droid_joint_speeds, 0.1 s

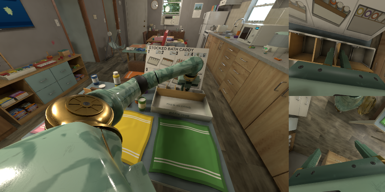R joints 141 62 -101 117 -109 129 -170, 400 -286 238, 0 0 -100, 0 100 0, 110. L joints 75 46 -47 73 89 -120 -78, 631 440 51, 23 22 -95, 74 -67 2, 20. Torso joints 256. Base. Head 62 38. Camera 142 76 433, 37 70 -61, 88 -47 0

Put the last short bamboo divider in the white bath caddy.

[0.00, 0.00, 0.00, 0.00, 0.00, 0.00, 0.00, 0.00, 0.08, 0.00, 0.00, 0.02, 0.10, -0.13, 0.08, 0.82, 0.000, 0.000, 0.000, 0.00, 0.00, 0.00]
